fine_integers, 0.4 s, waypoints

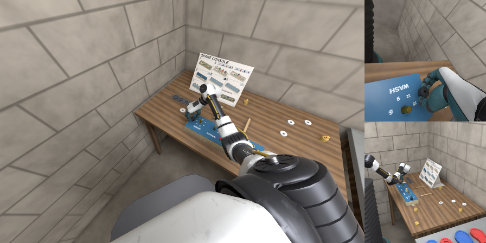R 491 -314 79, 0 0 -100, 29 96 0, 21, tips 15 27 124, 23 63 125, 6 63 125, -10 43 56, -22 42 51. Base. Head -25 52. Camera 61 -37 704, 55 -26 -79, -42 -91 0
49111,-31384,7926,4626,31065,-33,2140,1470,2680,12395,2321,6303,12522,582,6337,12536,-1015,4278,5555,-2184,4160,5088,0,0,0,-4376,9092

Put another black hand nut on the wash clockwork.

49153,-31381,7473,4797,31047,2,678,1670,4673,11812,2162,5289,12240,574,5497,12218,-1051,4235,5608,-2115,4076,5182,6,28,8,-4191,8955
